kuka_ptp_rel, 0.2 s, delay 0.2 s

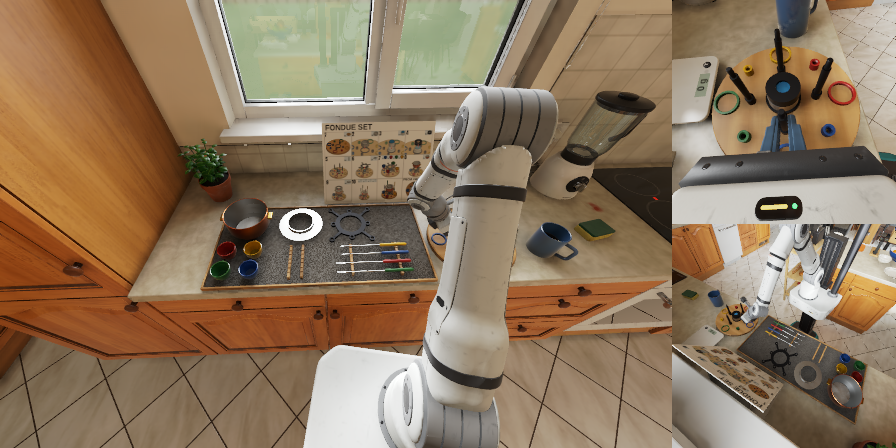R joints 2 36 114 -71 47 138, 570 -168 66, 12 -69 -71, -98 -18 1, 11. Torso joints 558. Base. Camera 1 161 687, 66 9 -75, 13 -99 0

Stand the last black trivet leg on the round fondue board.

PTP_REL {A1 -0.08, A2 0.14, A3 -0.05, A4 -0.20, A5 0.09, A6 0.28}
GRIP(24.6)
